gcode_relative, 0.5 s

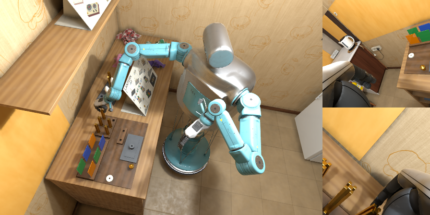R 569 -405 120, 0 0 -100, 64 -77 0, 5, tips 15 32 124, 16 61 125, 7 44 74. L 376 171 387, 0 0 -100, -100 0 0, 96, tips 15 12 123, 21 -106 124, 4 -106 125. Base. Camera 807 391 1271, -41 -41 -82, -77 63 7

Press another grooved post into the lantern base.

T1 G91 G1 X0.2 Y-0.4 Z18.3 A0.0 B0.0 C0.0 S0.0
T1 M100 (thumb) 1.2 8.3 -2.7
T1 M100 (index) 1.0 -6.6 -2.6
T1 M100 (middle) 0.0 0.0 -3.1
